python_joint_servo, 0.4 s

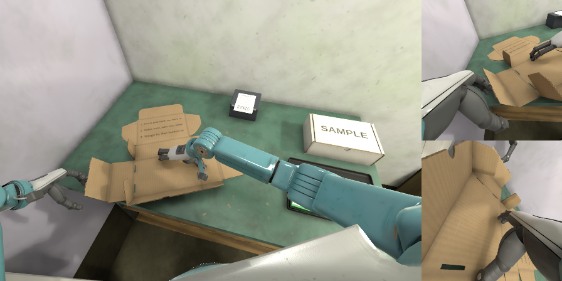R joints 37 12 -54 75 34 -48 -22, 501 -15 -3, 20 -9 -97, 47 89 2, 96, tips 15 -37 106, 21 130 107, 4 130 108. L joints 7 19 12 105 41 -83 3, 428 292 71, -14 -37 -92, -99 4 14, 71, tips 15 -4 124, 21 -90 126, 4 -90 125. Torso joints 405. Base. Head -15 52. Camera 109 -19 615, 60 -16 -79, -26 -97 0
right.servo_j([0.639, 0.215, -0.942, 1.308, 0.597, -0.835, -0.380])
right.gripper.move(0.096)
right.move_thumb(0.015, -0.037, 0.106)
right.move_index(0.021, 0.130, 0.107)
right.move_middle(0.004, 0.130, 0.108)
left.servo_j([0.118, 0.329, 0.202, 1.834, 0.711, -1.451, 0.053])
left.gripper.move(0.071)
left.move_thumb(0.015, -0.004, 0.124)
left.move_index(0.021, -0.090, 0.126)
left.move_middle(0.004, -0.090, 0.125)
torso.move(0.405)
base.move(0.000, 0.000, 0.000)
head.move(-0.260, 0.907)

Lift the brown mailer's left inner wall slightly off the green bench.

right.servo_j([0.637, 0.211, -0.951, 1.280, 0.607, -0.822, -0.400])
right.move_thumb(0.016, -0.032, 0.110)
right.move_index(0.024, 0.126, 0.110)
left.servo_j([0.147, 0.401, 0.253, 1.753, 0.847, -1.464, -0.085])
left.move_index(0.025, -0.090, 0.125)
